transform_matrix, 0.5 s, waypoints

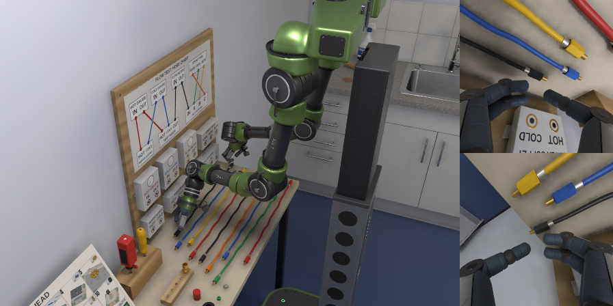R 500 -315 899, 29 -18 -94, 45 89 -4, 17, tips 0 -17 127, 12 18 129, -12 17 129. L 500 208 900, 34 18 -92, -45 89 1, 21, tips 0 19 128, 12 -19 130, -12 -19 130. Base. Camera -260 1354 2106, 36 -76 -54, -91 -42 -1
right matrix: -0.847 0.447 0.288 0.500 0.410 0.894 -0.181 -0.315 -0.338 -0.035 -0.941 0.899; gripper: 0.017; thumb: 0.000 -0.017 0.127; index: 0.012 0.018 0.129; middle: -0.012 0.017 0.129
left matrix: -0.828 -0.447 0.340 0.500 -0.409 0.895 0.180 0.208 -0.385 0.010 -0.923 0.900; gripper: 0.021; thumb: 0.000 0.019 0.128; index: 0.012 -0.019 0.130; middle: -0.012 -0.019 0.130
base: 0.000 0.000 0.000

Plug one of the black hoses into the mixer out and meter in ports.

right matrix: -0.592 0.755 0.283 0.496 0.729 0.651 -0.213 -0.310 -0.345 0.080 -0.935 0.898; gripper: 0.024; thumb: 0.000 -0.021 0.130; index: 0.012 0.020 0.131; middle: -0.012 0.021 0.131
left matrix: -0.574 -0.738 0.355 0.499 -0.720 0.661 0.210 0.206 -0.390 -0.135 -0.911 0.901; gripper: 0.024; thumb: 0.000 0.021 0.130; index: 0.012 -0.020 0.131; middle: -0.012 -0.021 0.131
